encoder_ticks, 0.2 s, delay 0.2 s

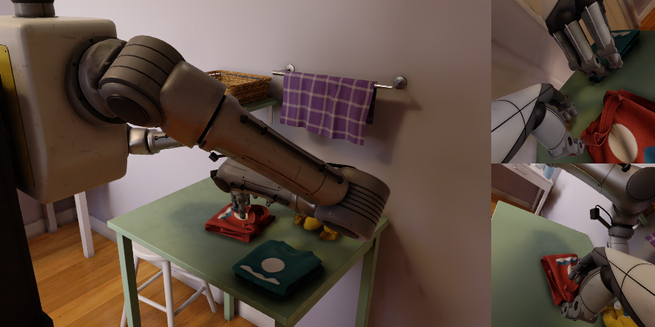R joints 39 47 -75 124 20 -55 43, 501 -65 125, 7 -1 -100, 64 76 4, 44, tips 14 21 134, 25 80 135, 7 81 135, -11 81 131. L joints 41 18 -47 86 55 -62 -43, 647 -31 92, 23 0 -97, 2 100 0, 43, tips 14 -21 134, 25 -80 136, 6 -80 135, -11 -81 131. Torso joints 820. Base. Camera -283 -734 662, 72 59 -36, 64 -77 0
2489,2583,1197,3460,2271,1417,2533,44,14,21,134,25,80,135,7,81,135,-11,81,131,2514,2250,1516,3021,2677,1344,1557,43,14,-21,134,25,-80,136,6,-80,135,-11,-81,131,820,0,0,2048

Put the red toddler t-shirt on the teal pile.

2450,2508,1225,3464,2197,1254,2702,43,14,21,134,24,80,135,6,80,135,-11,81,131,2492,2277,1517,3044,2674,1358,1531,43,14,-21,134,25,-81,136,6,-80,136,-11,-81,131,820,0,0,2048
